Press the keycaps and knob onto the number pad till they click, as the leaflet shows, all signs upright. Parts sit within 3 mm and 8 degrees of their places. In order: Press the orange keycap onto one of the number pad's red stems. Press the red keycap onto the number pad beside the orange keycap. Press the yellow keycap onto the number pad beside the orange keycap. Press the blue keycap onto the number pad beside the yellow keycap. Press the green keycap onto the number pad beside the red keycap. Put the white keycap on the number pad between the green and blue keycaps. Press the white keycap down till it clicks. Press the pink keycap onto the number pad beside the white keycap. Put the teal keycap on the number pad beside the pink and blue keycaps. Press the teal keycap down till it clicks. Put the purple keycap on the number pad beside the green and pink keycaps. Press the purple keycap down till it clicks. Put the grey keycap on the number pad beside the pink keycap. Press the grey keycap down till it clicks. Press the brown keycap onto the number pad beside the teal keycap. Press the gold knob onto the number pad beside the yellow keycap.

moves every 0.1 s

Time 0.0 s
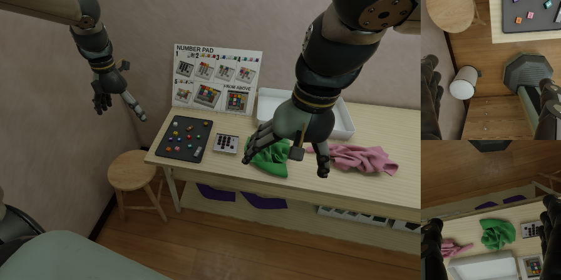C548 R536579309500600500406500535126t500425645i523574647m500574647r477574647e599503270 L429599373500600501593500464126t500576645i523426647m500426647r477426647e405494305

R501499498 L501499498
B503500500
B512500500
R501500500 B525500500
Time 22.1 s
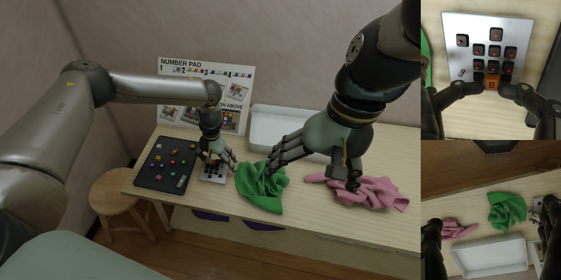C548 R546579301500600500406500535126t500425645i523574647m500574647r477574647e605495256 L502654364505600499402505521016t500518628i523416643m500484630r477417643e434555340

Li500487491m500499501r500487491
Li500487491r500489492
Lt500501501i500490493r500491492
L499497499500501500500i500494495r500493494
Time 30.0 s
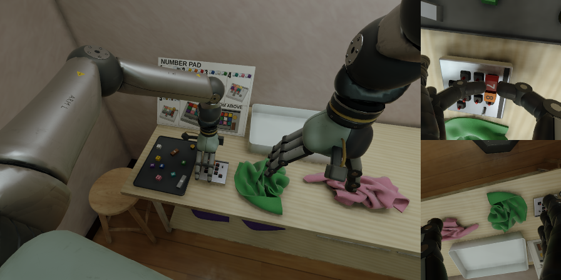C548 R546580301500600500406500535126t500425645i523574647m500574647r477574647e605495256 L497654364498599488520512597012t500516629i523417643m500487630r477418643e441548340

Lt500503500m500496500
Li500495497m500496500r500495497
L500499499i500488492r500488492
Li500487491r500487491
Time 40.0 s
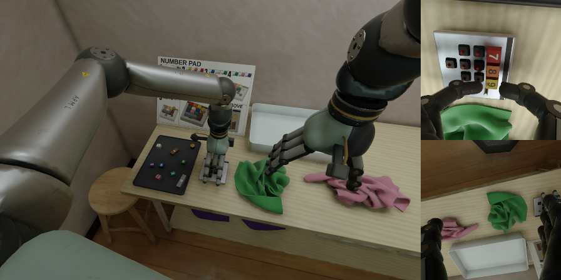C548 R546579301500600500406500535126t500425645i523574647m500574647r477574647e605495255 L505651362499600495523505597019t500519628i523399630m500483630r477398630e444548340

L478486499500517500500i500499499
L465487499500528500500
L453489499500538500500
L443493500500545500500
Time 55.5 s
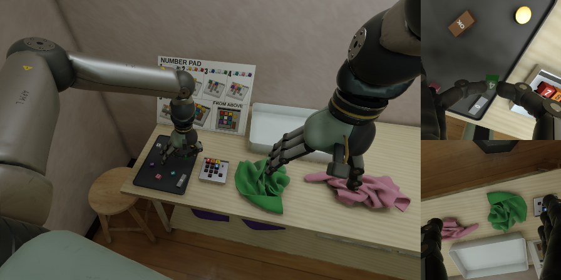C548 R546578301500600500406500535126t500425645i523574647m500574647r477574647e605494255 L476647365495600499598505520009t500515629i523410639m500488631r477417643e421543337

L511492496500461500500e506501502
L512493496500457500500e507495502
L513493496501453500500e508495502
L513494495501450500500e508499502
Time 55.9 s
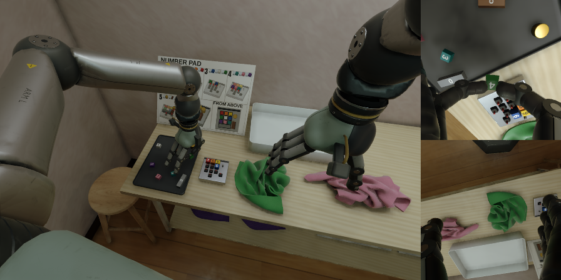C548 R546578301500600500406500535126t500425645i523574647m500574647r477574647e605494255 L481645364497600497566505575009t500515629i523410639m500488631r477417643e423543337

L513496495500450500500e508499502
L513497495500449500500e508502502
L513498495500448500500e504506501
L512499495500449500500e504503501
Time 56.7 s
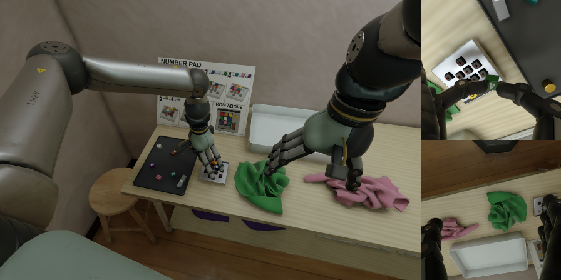C548 R546579302500600500406500535126t500425645i523574647m500574647r477574647e605495256 L492645361504600497432505573009t500515629i523410639m500488631r477417643e426546338

L508504496500468500500
L507503497501472500500
L506504496500478500500
L505504497500483500500
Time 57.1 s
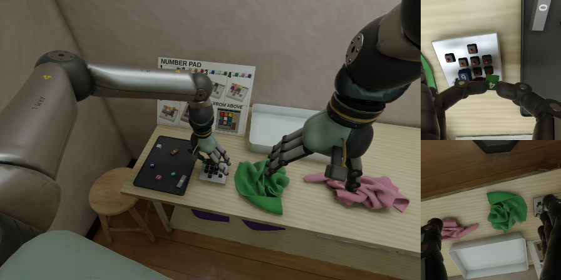C548 R546579301500600500406500535126t500425645i523574647m500574647r477574647e605495256 L495647360505600498408505538009t500515629i523410639m500488631r477417643e427550338

L503505498500487500500
L502505499500492500500
L501504499500496500500
L501503498501498500500
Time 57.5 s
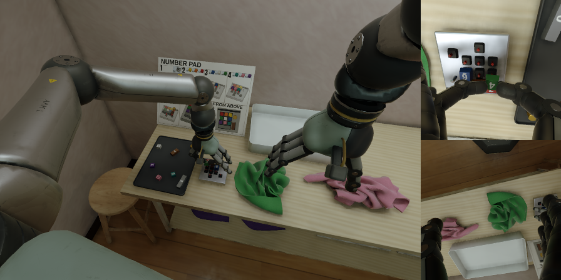C548 R546579301500600500406500535126t500425645i523574647m500574647r477574647e605495256 L496650359505600499403505524009t500515629i523410639m500488631r477417643e428553339

L500502498
L500500499500500500500
L500499499
hold
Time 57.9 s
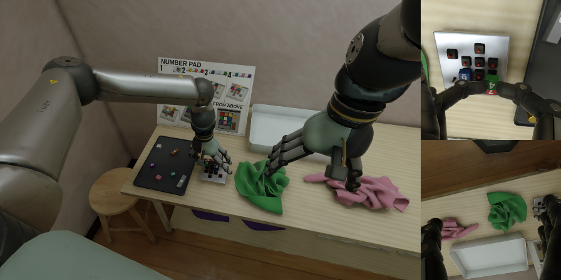C548 R546579301500600500406500535126t500425645i523574647m500574647r477574647e605495256 L496651359505600499403505524009t500515629i523410639m500488631r477417643e428553339

hold
L500500500500498500500
L501502500500497500500
L501503499
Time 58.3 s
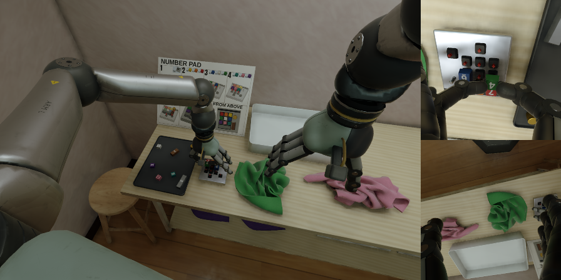C548 R546579301500600500406500535126t500425645i523574647m500574647r477574647e605495256 L496651359505600499402505521009t500515629i523410639m500488631r477417643e428554339

L500503499
L500503499e502500500
L500503499e503499500
L500502499
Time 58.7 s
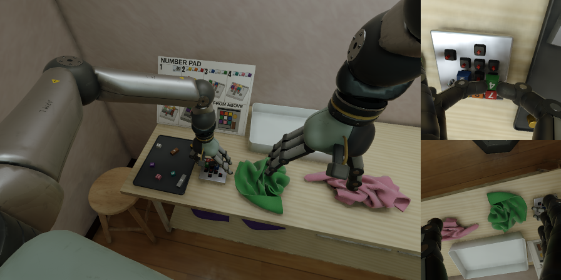C548 R546579301500600500406500535126t500425645i523574647m500574647r477574647e605495255 L496653360505600499402505521009t500515629i523410639m500488631r477417643e428554339

L500502499
L500505499
L500505500
L500499499
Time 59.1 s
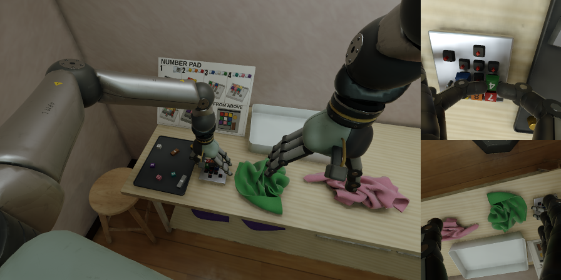C548 R546579302500600500406500535126t500425645i523574647m500574647r477574647e605495256 L496654360505600499402505521010t500516629i523410639m500488631r477417643e429554339

hold
hold
hold
hold
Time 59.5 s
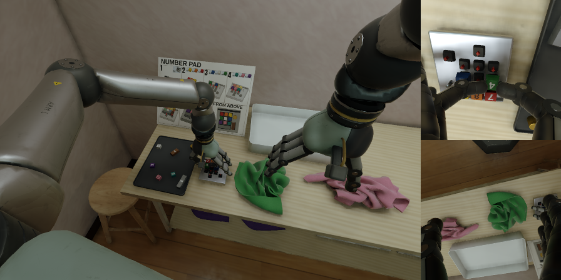C548 R546579301500600500406500535126t500425645i523574647m500574647r477574647e605495256 L496654359505600499402505521009t500516629i523410639m500488631r477417643e428554339

hold
Lm500505498
Lt500498499m500502499
Lt500501500m500501500
Lm500499500
hold
Lt500502500m500498500
Lt500504500i500495496m500495500r500491495
L500499499t500503500i500491493r500486491
Li500492494r500485490
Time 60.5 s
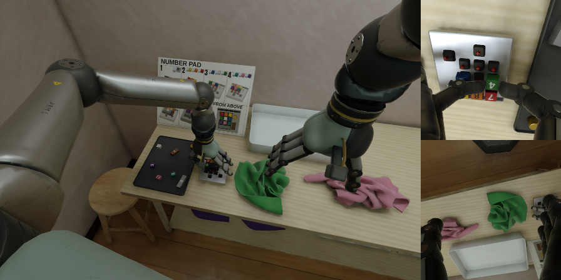C548 R546579301500600500406500535126t500425645i523574647m500574647r477574647e605495256 L496654359505600499402505521017t500519629i523408638m500484631r477410639e428554339

Li500494496r500489492
Li500496497r500493495
Li500495495r500496497
hold
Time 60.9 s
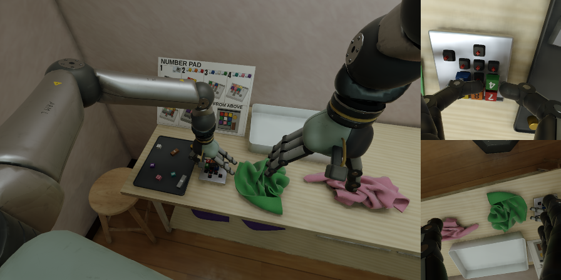C548 R546579301500600500406500535126t500425645i523574647m500574647r477574647e605495256 L496654360505600499402505521019t500519629i523401632m500483631r477398630e428554339

L500497499r500499499
L500494499i500498498
L499492500500502499500
L497492501500505499500
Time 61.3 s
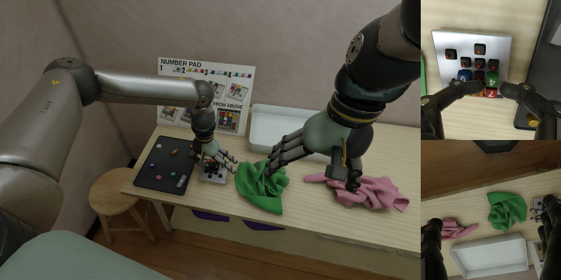C548 R546579301500600500406500535126t500425645i523574647m500574647r477574647e605495256 L496652360505600499403505522019t500520629i523398629m500483631r477398629e428553339

L494493502500509500500
L492493503500513501500
L490493505500518500500
L487493507500523500500
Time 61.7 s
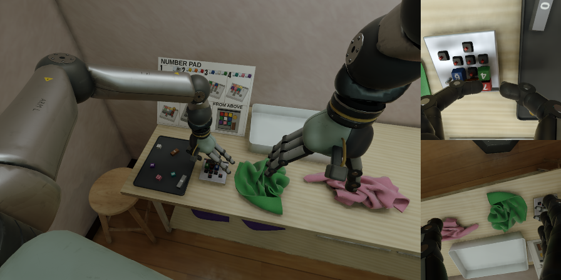C548 R546579301500600500406500535126t500425645i523574647m500574647r477574647e605495256 L493649362505600498409505541019t500520629i523398629m500483631r477397629e425551338

L483493508500529500500
L480494509500533500500
L478495511500538500500e495489498
L475496512500542500500e496485498
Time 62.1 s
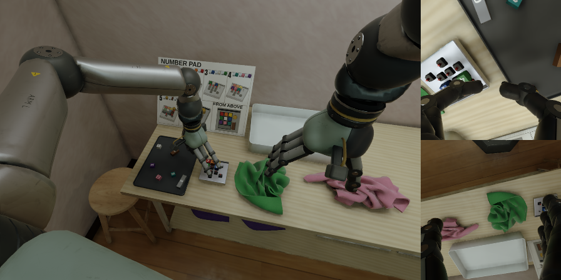C548 R546579301500600500406500535126t500425645i523574647m500574647r477574647e605495255 L484646366504600496439505579019t500520629i523398629m500483631r477397629e422546337

L474495513500546500500
L473496514500548500500
L472498514500549500500
L472498515500550500500
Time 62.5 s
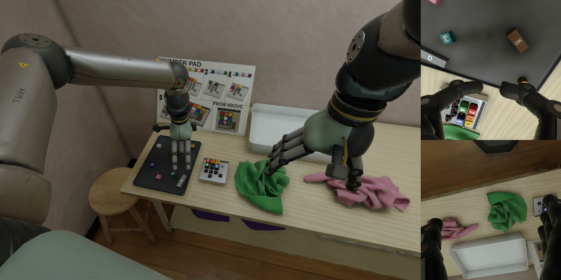C548 R546579301500600500406500535126t500425645i523574647m500574647r477574647e605495255 L472645373500600494507506600019t500520629i523398629m500483631r477397629e419541336

L471499515501551500500
L471500514501552500500e494497498
L473501513500549500500e495503499
L475502513500546500500e495505499
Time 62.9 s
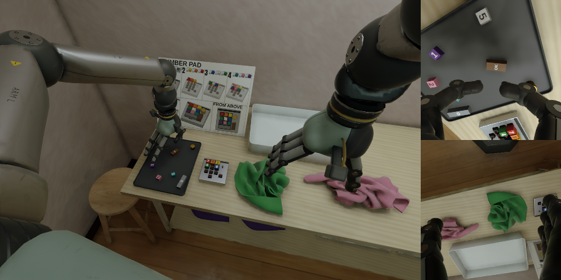C548 R546579301500600500406500535126t500425645i523574647m500574647r477574647e605495256 L460646380497600496574505567019t500520629i523398629m500483631r477397629e416540335

L475503512500543500500e493506498
L478503510500539500500e493506498
L481504508501535500500
L484504508501530500500e496506499
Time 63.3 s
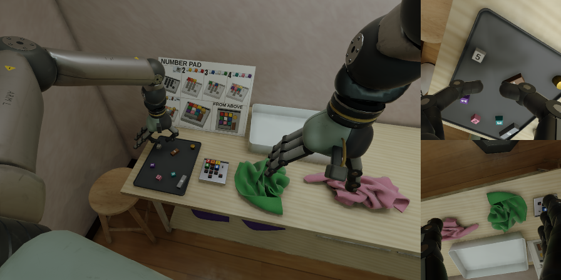C548 R546579301500600500406500535126t500425645i523574647m500574647r477574647e605495256 L450648385495600499599505513019t500520629i523398629m500483631r477397629e413542333

L487505507500525500500e498507500
L490505504500519500500e499505500
L492505502501514500500
L494505502501509500500
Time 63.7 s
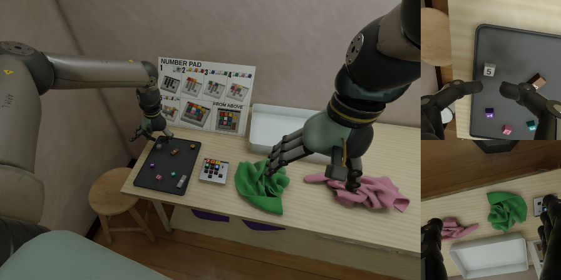C548 R546579301500600500406500535126t500425645i523574647m500574647r477574647e605495255 L444651387495600501598505482019t500520629i523398629m500483631r477397629e411544333

L497505501500505500500
L500505499500503500500
L501502499
hold
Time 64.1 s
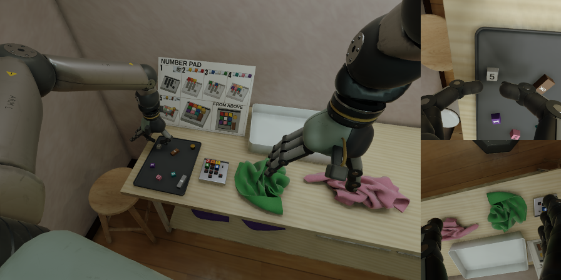C548 R546579301500600500406500535126t500425645i523574647m500574647r477574647e605495255 L443653388495600501597505476019t500520629i523398629m500483631r477397629e411545333

hold
L500500498
L500503498500499500500
L500506499500498500500
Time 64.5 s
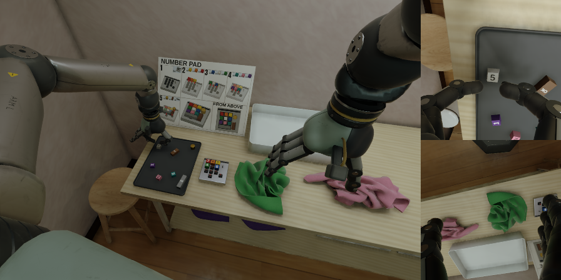C548 R546579301500600500406500535126t500425645i523574647m500574647r477574647e605495256 L443654388495600501597505477019t500520629i523398629m500483631r477397629e411545333

L500508499
L500509499500499501500
L500507499
L501504499501499500500
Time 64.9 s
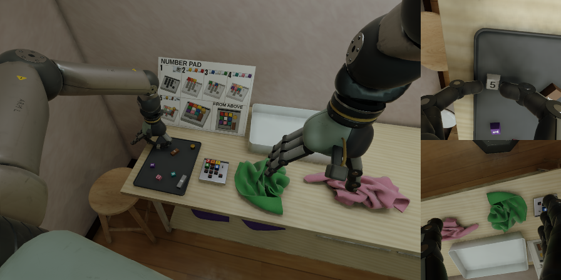C548 R546579301500600500406500535126t500425645i523574647m500574647r477574647e605495255 L443658388494600501598506479019t500520629i523398629m500483631r477397629e413547334

L501501499
L500500498
hold
Lt500496500m500504499
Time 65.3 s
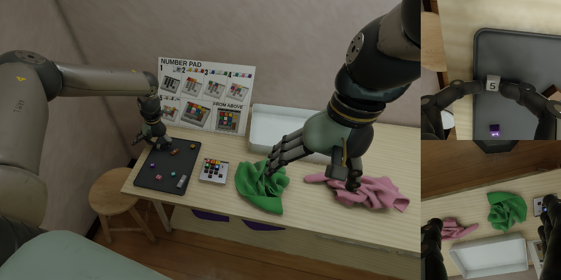C548 R546579301500600500406500535126t500425645i523574647m500574647r477574647e605495256 L443659388495600501598505480019t500519629i523398629m500483631r477397629e412548334

Lt500495500m500506499
Lt500495500m500505500
Lt500496500m500505500
Lt500501500m500501500
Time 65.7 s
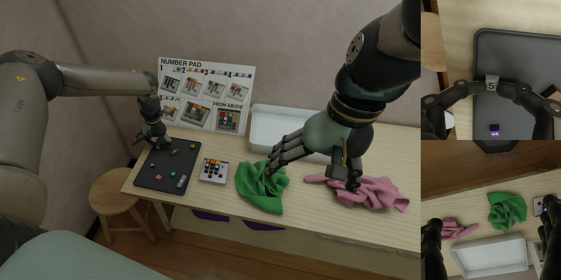C548 R546579301500600500406500535126t500425645i523574647m500574647r477574647e605495256 L443659388495600501598505480010t500515629i523398629m500488631r477397629e412548334

Lt500499499i500501502m500504498r500502502
Lt500498498i500504504m500505497r500506505
Lt500496498i500506505m500506497r500506505
Li500506505r500506505
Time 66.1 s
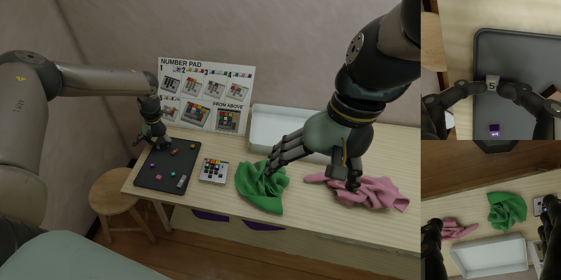C548 R546579301500600500406500535126t500425645i523574647m500574647r477574647e605495256 L443659388495600501598505480010t500516629i523402633m500488630r477403634e412548334

Li500506505r500506505
Li500506505r500506505
Li500507505r500504503
Li500504502
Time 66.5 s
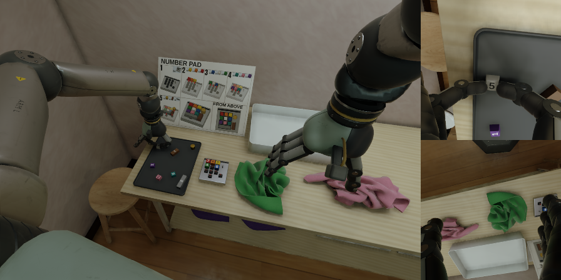C548 R546579301500600500406500535126t500425645i523574647m500574647r477574647e605495256 L443659388495600501598505479010t500516629i523409639m500488631r477408638e412548334

L501494499
L503486498i500503502
L509480495i500506504
L516479490
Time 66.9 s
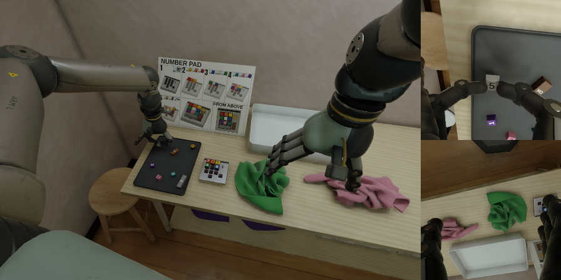C548 R546579301500600500406500535126t500425645i523574647m500574647r477574647e606495255 L446653387495600502598505480010t500516629i523414641m500488631r477409638e411545333

L527479485i500502501
L537482480499500499500
L547485475
L553489471499500499500i500501500e523494508
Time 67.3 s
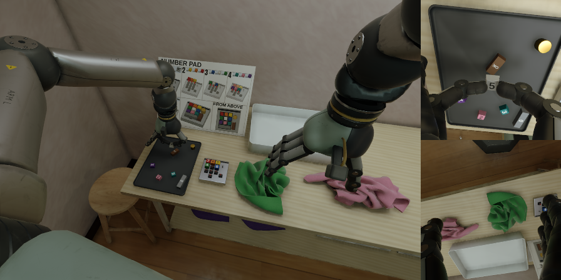C548 R546579301500600500406500535126t500425645i523574647m500574647r477574647e606495256 L463646378496600501598504479010t500516629i523415642m500488631r477409638e414542334

L557492470e528494509
L558496469500500499500i500502501
L556499470500500498500
L550503473
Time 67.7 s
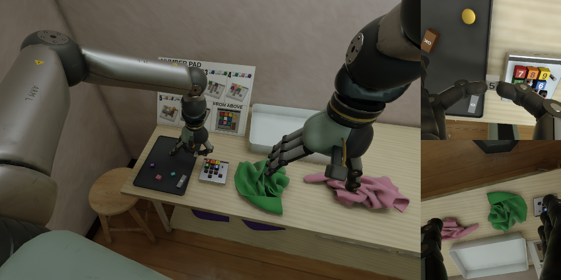C548 R546579301500600500406500535126t500425645i523574647m500574647r477574647e605495256 L488645365498600501598502480010t500516629i523417643m500488631r477409638e427541338

L539506479499500499500
L529507484
L518508489
L510508493500500499500
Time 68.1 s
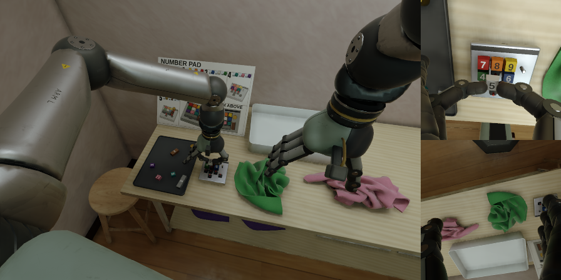C548 R546579301500600500406500535126t500425645i523574647m500574647r477574647e605495256 L499649359498600500598502480010t500516629i523417643m500488631r477409638e437544340

L504507496
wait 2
L500499499
hold
L500500499
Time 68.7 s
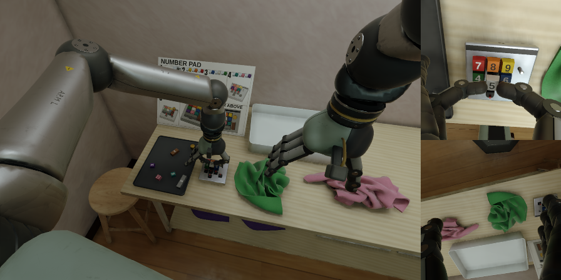C548 R546579301500600500406500535126t500425645i523574647m500574647r477574647e605495256 L500650359499600500598501480010t500516629i523417643m500488631r477409638e438545340

L500502500500501500500
L500503500
L500504499
L500504499
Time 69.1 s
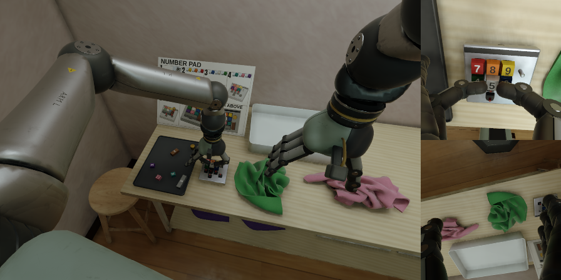C548 R546579301500600500406500535126t500425645i523574647m500574647r477574647e605495256 L500652359499600500598501479010t500516629i523417643m500488631r477409638e438546340

L500503499
L500502499
L500501499
hold
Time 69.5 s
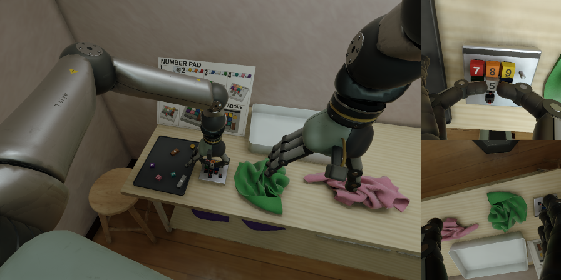C548 R546579301500600500406500535126t500425645i523574647m500574647r477574647e605495256 L500653359499600500598501479010t500516629i523417643m500488630r477409638e439547340

L500501499
hold
L500499499
hold
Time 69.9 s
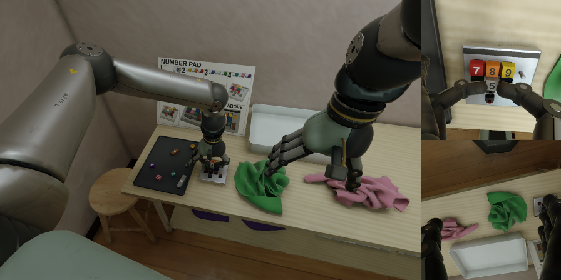C548 R546579301500600500406500535126t500425645i523574647m500574647r477574647e605495256 L500653359499600500598501479010t500516629i523417643m500488630r477409638e439547340

hold
hold
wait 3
L499498499501501500500
L499498499501502500500
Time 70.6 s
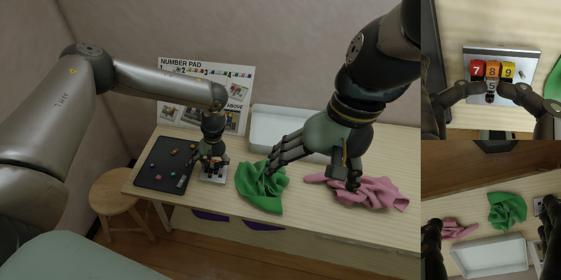C548 R546579301500600500406500535126t500425645i523574647m500574647r477574647e605495256 L500653359499600500598501478010t500516629i523417643m500488630r477409638e439547340

L500498499500502500500
L500499498
hold
L499501499
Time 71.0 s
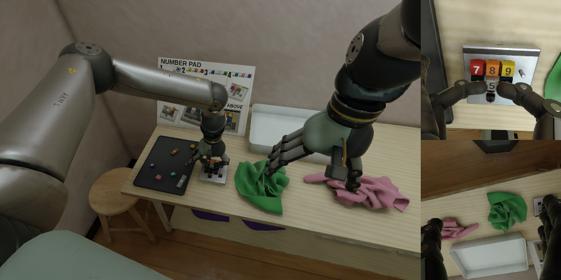C548 R546579301500600500406500535126t500425645i523574647m500574647r477574647e605495256 L500653359499600500597501476010t500516629i523417643m500488630r477409638e438546340

L500502499
L500501499
hold
hold
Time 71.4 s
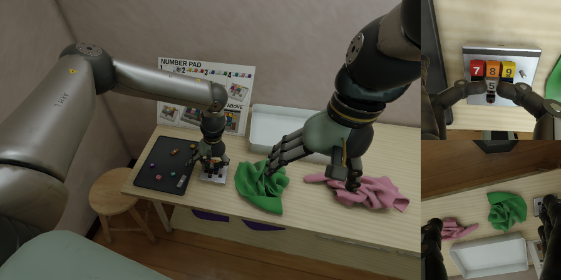C548 R546579301500600500406500535126t500425645i523574647m500574647r477574647e605495256 L500653359499600500597501476010t500516629i523417643m500488631r477409638e439547340

Lt500498499m500503499
Lt500500501m500501500
Lt500501500m500499500
hold
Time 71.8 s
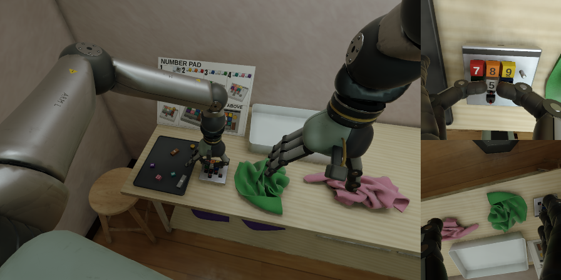C548 R546579301500600500406500535126t500425645i523574647m500574647r477574647e605495256 L500653359499600500597501476010t500516629i523417643m500488631r477409638e439547340

Lt500502500m500498500
L500500499t500503500m500498500
Lt500504500m500496500
Lt500504501
Lt500504501m500496501
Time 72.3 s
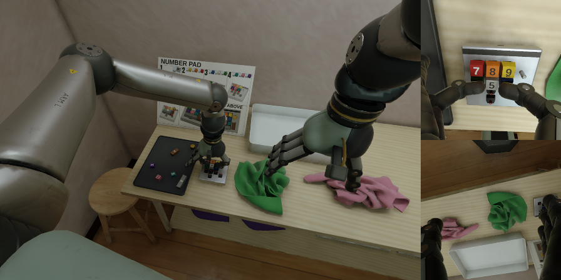C548 R546579301500600500406500535126t500425645i523574647m500574647r477574647e605495256 L500653359499600500597501476017t500519628i523417643m500484630r477409638e439547340

hold
L500498499
L500496499
L500495499t500500501i500498499r500499499
Lt500498500i500489493m500501500r500494495
